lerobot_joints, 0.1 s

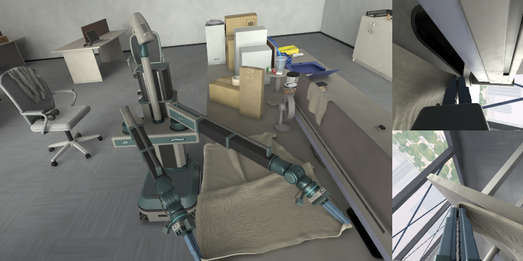R joints -28 233 213 6 -23 -46, 989 336 38, 80 46 -39, -60 54 -59, 3. L joints 41 223 230 0 -22 87, 856 880 38, 69 61 -38, 32 21 92, 3. Torso joints 393. Camera 1442 432 848, -84 -10 -53, -5 99 -10
{"right_j1.pos": -27.8, "right_j2.pos": 233.3, "right_j3.pos": 212.9, "right_j4.pos": 5.7, "right_j5.pos": -23.0, "right_j6.pos": -46.1, "right_grip.pos": 4, "left_j1.pos": 41.4, "left_j2.pos": 222.6, "left_j3.pos": 229.7, "left_j4.pos": 0.1, "left_j5.pos": -22.5, "left_j6.pos": 86.8, "left_grip.pos": 3, "t1.pos": 393.0}

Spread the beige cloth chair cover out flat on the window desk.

{"right_j1.pos": -27.8, "right_j2.pos": 233.3, "right_j3.pos": 212.8, "right_j4.pos": 5.8, "right_j5.pos": -22.9, "right_j6.pos": -46.1, "right_grip.pos": 30, "left_j1.pos": 41.4, "left_j2.pos": 222.7, "left_j3.pos": 229.8, "left_j4.pos": 0.1, "left_j5.pos": -22.6, "left_j6.pos": 86.9, "left_grip.pos": 30, "t1.pos": 393.0}
